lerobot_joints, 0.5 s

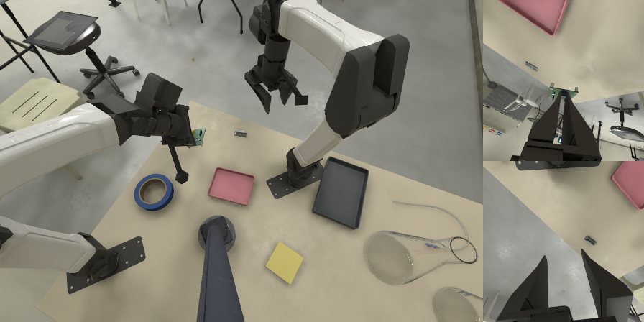R joints 2 -11 107 82 89 -7, 246 -298 153, 4 1 -100, -16 99 1, 60. L joints 58 1 111 34 95 36, 256 -30 108, 38 -42 -83, 41 88 -26, 9. Camera -102 -26 626, 42 -19 -89, -41 -91 0
{"right_j1.pos": 1.6, "right_j2.pos": -10.8, "right_j3.pos": 106.6, "right_j4.pos": 82.1, "right_j5.pos": 89.3, "right_j6.pos": -7.3, "right_grip.pos": 80, "left_j1.pos": 57.9, "left_j2.pos": 1.3, "left_j3.pos": 110.7, "left_j4.pos": 34.0, "left_j5.pos": 95.5, "left_j6.pos": 35.7, "left_grip.pos": 12}

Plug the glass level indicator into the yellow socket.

{"right_j1.pos": 14.6, "right_j2.pos": -9.7, "right_j3.pos": 112.4, "right_j4.pos": 74.8, "right_j5.pos": 90.8, "right_j6.pos": -23.7, "right_grip.pos": 80, "left_j1.pos": 45.1, "left_j2.pos": -1.7, "left_j3.pos": 105.1, "left_j4.pos": 43.8, "left_j5.pos": 76.6, "left_j6.pos": 36.2, "left_grip.pos": 5}
